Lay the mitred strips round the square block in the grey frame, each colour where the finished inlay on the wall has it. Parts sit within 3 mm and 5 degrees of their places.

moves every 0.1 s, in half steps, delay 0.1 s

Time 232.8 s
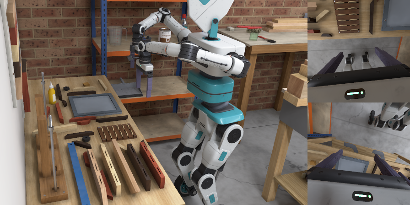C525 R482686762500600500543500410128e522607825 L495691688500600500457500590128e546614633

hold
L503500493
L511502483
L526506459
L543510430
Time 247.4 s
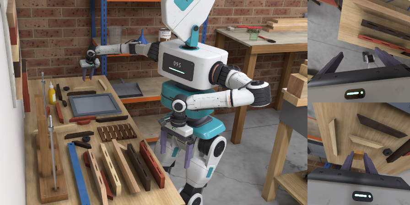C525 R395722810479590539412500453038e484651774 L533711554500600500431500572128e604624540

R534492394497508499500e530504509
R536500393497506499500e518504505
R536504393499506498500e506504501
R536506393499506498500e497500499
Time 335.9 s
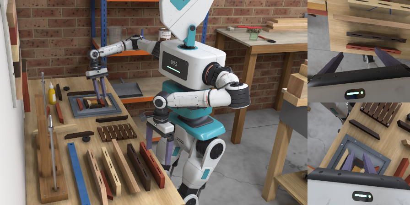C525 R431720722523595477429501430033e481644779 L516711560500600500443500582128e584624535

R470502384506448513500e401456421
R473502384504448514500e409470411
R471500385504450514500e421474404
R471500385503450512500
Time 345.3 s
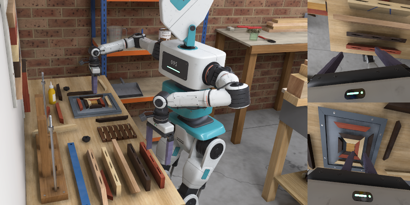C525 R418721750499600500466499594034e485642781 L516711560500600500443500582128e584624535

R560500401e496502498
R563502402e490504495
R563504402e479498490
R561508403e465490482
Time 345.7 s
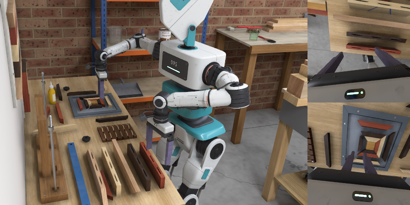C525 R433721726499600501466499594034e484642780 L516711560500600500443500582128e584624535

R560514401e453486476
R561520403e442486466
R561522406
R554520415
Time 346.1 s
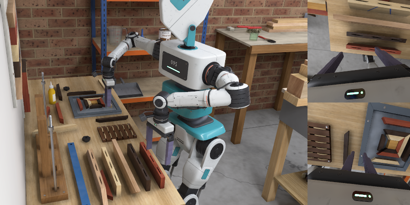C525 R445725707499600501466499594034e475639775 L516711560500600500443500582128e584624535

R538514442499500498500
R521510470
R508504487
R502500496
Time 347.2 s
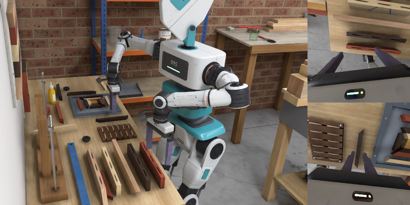C525 R452727696500600500466500594034e464637767 L516711560500600500443500582128e584624535

hold
hold
R500516500
R501532497
R501542497
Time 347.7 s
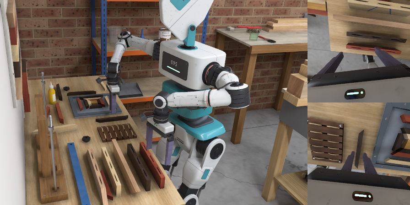C525 R452730696500600501466500594034e463637765 L516711560500600500443500582128e584624535

R500546500
R500540500
R500530500498500501466
R499516498
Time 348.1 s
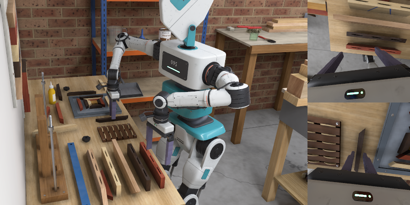C525 R452738696500600501466499594034e460639763 L516711560500600500443500582128e584624535

hold
R500502500
hold
hold
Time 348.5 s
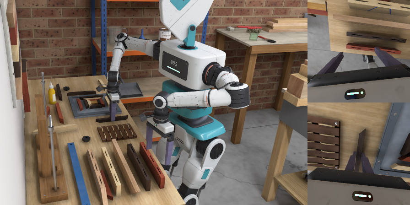C525 R451740696499600500466500594019e460639762 L516711560500600500443500582128e584624535

hold
hold
R501488502
R499474503
R497454507500506500500
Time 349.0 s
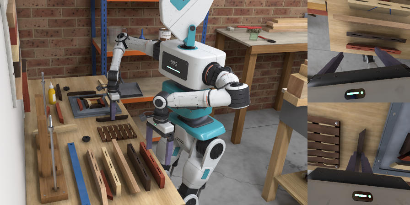C525 R451737696500600500466500594018e461639764 L516711560500600500443500582128e584624535

R498440518502514499500
R496436541502534499500
R493442562500552500500
R492462576500560500500
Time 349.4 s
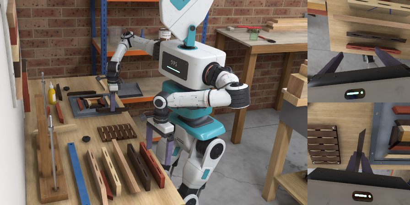C525 R450724704500600500490500600018e473638774 L516711560500600500443500582128e584624535

R491484582500564500500
R488496581502566499500e577518538
R488500581502566499500e572518530
R490502580500564500500
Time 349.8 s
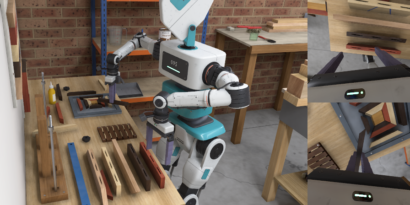C525 R448722722500600499539501592018e491642783 L516711560500600500443500582128e584624535

R491502582503566501500
R491504582503566501500
R488506581503564501500e553510511
R489508579500562500500e548514507
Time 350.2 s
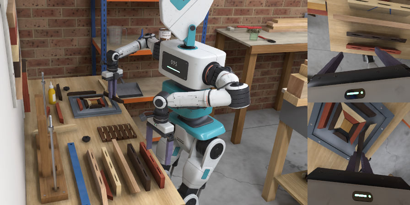C525 R447723738500600500575500566018e501642786 L516711560500600500443500582128e584624535

R491506570500556500500e537508505
R496504548501540502500e525504503
R497502525503520501500
R498502511502508499500
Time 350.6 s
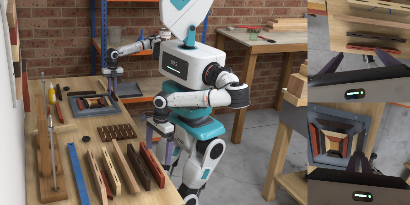C525 R445724751500600500594500535018e510644787 L516711560500600500443500582128e584624535

hold
R500500500500500500500
hold
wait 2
R497516499
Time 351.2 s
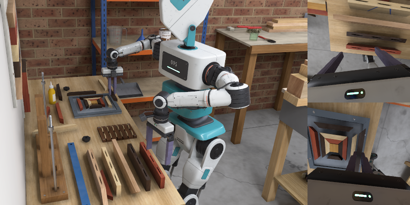C525 R445724752500600500594500533018e510644787 L516711560500600500443500582128e584624535

R497532499
R497538499
R494538499e490504499
R487526494e481510496
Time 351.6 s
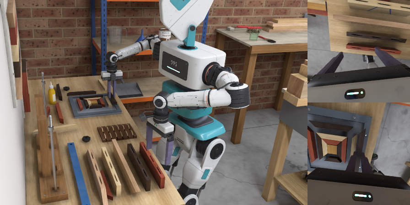C525 R444731752500600500594500534018e508644787 L516711560500600500443500582128e584624535

R477514491e476504496
R475504490
R476500492
R482500495
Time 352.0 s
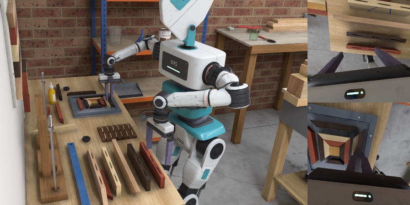C525 R439734750500600500594500534018e501645786 L516711560500600500443500582128e584624535

R493500497
R511498502
R524500508
R524510508
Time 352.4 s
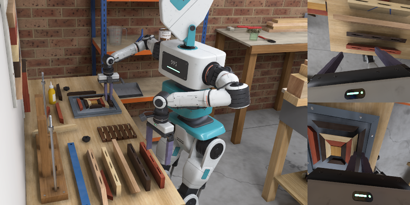C525 R440734750500600500594500534018e501645786 L516711560500600500443500582128e584624535

R516518506500500500515
R507516503
R501508502
hold
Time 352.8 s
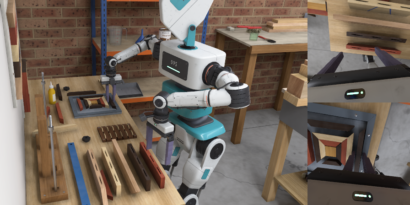C525 R443737751500600500594500533033e504644786 L516711560500600500443500582128e584624535

hold
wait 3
R500488500
R500474500
R498458511e518506502
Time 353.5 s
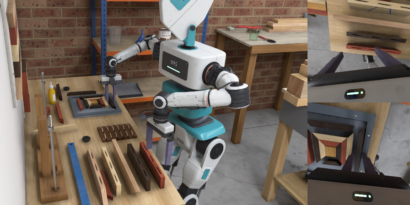C525 R443735751500600500594500534033e505644787 L516711560500600500443500582128e584624535

R493444526
R484442556503500501500
R473450587507498503500e516496502
R468472602507498503500e510500501
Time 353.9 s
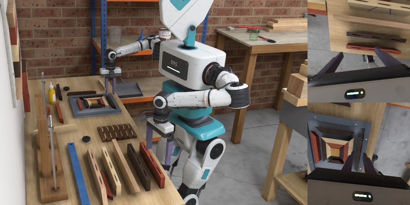C525 R441725758499600501594500534033e509644787 L516711560500600500443500582128e584624535

R467490607507498503500e500498500
R466498610508498502500e490498499
R465500611508498502500e484500498
R465504611509498503500e479500497
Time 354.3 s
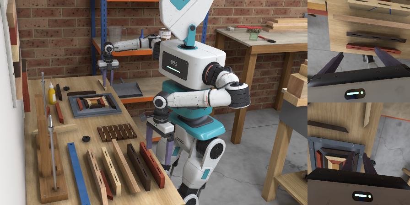C525 R434721781498600505594500535033e509644787 L516711560500600500443500582128e584624535

R465508611509498503500e473494496
R465514611509496503500e462498493
R466520610509496503500e456502491
R466522606508498505500e446502487
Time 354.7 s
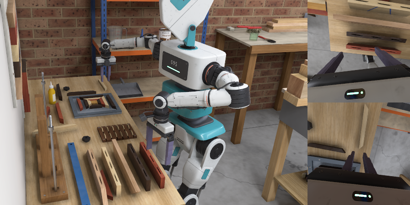C525 R426722805496599510593500537033e502644786 L516711560500600500443500582128e584624535

R469522596508498505500e440502484
R477516567e451502484
R485508539506500501500
R492504517506500501500
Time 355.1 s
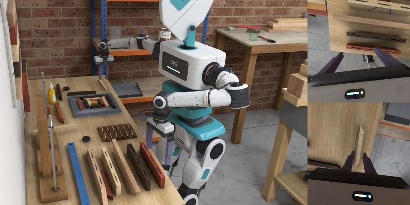C525 R420727826494599514592500538033e489644782 L516711560500600500443500582128e584624535

hold
hold
hold
R499514506
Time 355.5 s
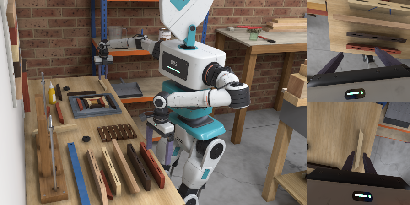C525 R419727827493598516592500538033e489644782 L516711560500600500443500582128e584624535

R499530506
R496542505
R497544507
R497536507e482516488
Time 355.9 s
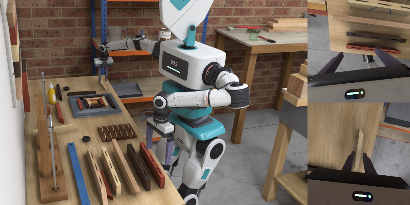C525 R419733828494598516592500538033e486645781 L516711560500600500443500582128e584624535

R498526504498500501466e489520490
R499516503e497520492
R499506503500500500500e502516496
hold
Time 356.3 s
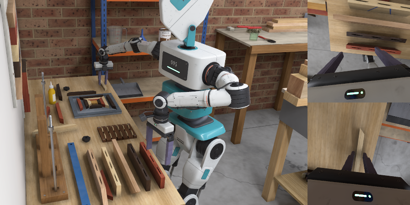C525 R419739829493599515592501538030e483650778 L516711560500600500443500582128e584624535

hold
hold
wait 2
R500488500
R499474498
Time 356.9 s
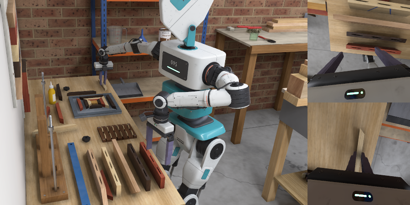C525 R419739829493599516592500538018e483650778 L516711560500600500443500582128e584624535

R498456489
R493442474
R484436446
R474438416500502500500e524494511
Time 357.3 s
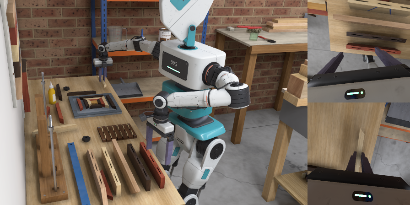C525 R418730826493599516592500538018e487646781 L516711560500600500443500582128e584624535

R469456401
R468476395
R469492394499502498500
R466498393
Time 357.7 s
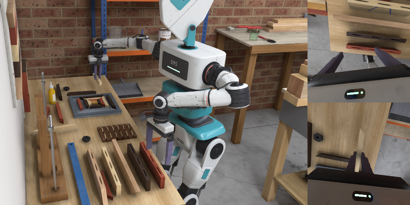C525 R411720803493598517593500537018e489644782 L516711560500600500443500582128e584624535

R465500391
R468500392498502501500e463494483
R469500394e458494479
R468500395
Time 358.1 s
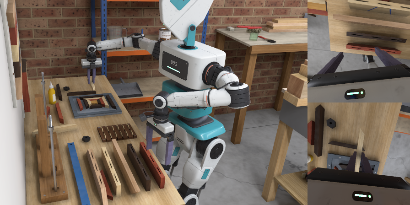C525 R404720780494598517593500536018e480642778 L516711560500600500443500582128e584624535

R466500393
R468502392499502498500
R469506394
R468510395498502501500
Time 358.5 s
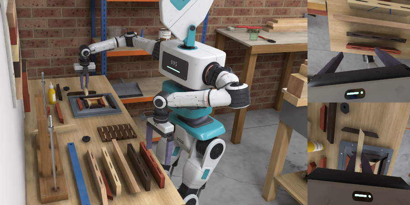C525 R397721759494598517594500535018e471638772 L516711560500600500443500582128e584624535

R468510399
R472508409498502501500
R480506437
R489502464
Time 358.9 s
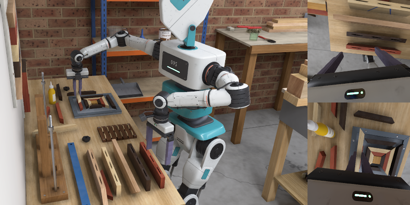C525 R391723737494598516594500534018e458635760 L516711560500600500443500582128e584624535

R496500486e492492488
hold
hold
hold
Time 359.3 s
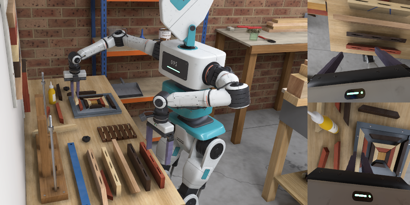C525 R389723732494599516594501533018e455633757 L516711560500600500443500582128e584624535

hold
R500500500
R500510500
R502526499502500499500
R503538501
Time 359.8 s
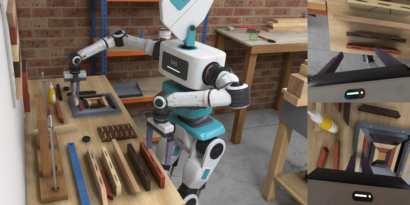C525 R389725732494599516594500533018e455634757 L516711560500600500443500582128e584624535

R503540501
R509532503
R519520507
R523508509
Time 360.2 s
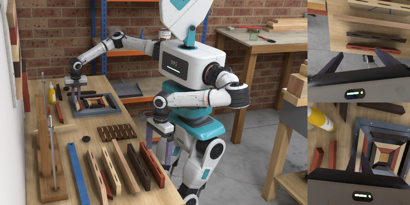C525 R391733733494598517594500533018e454635755 L516711560500600500443500582128e584624535

R524502508
R520500506
R512500504
R498498501
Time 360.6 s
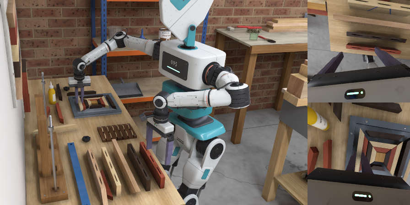C525 R396733734494598517594500534018e457636759 L516711560500600500443500582128e584624535

R481498493
R475506490
R481516493
R491518497501500502515
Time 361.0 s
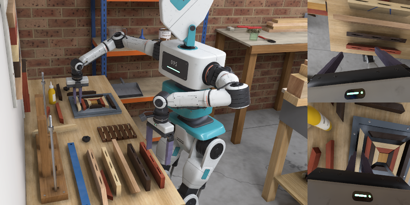C525 R392734733495598517594499533018e455636757 L516711560500600500443500582128e584624535

R496512498
R498506501
hold
hold
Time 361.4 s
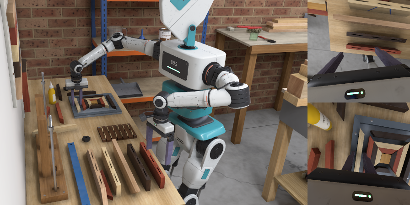C525 R391737733494598517594500533033e454637755 L516711560500600500443500582128e584624535

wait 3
R500488500
R499474498
R495456492
R487446480
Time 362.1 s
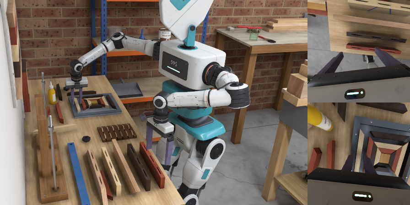C525 R391734733494598517594500533033e454636756 L516711560500600500443500582128e584624535

R472450456
R456464436499498498500
R446486423
R445502419500498500500
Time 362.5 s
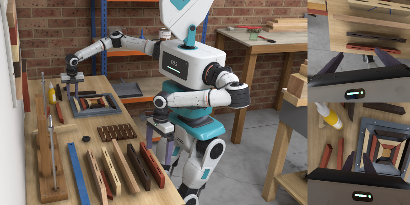C525 R385724724494598516594500534033e450634749 L516711560500600500443500582128e584624535

R446508421501496502500
R452508429
R465506449
R478504474
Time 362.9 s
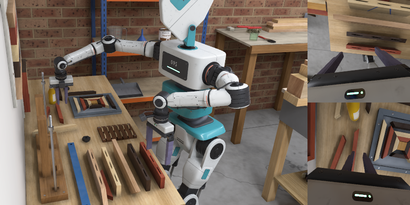C525 R374725707494598517593499536033e442637728 L516711560500600500443500582128e584624535

R490500492
R497500499
hold
hold
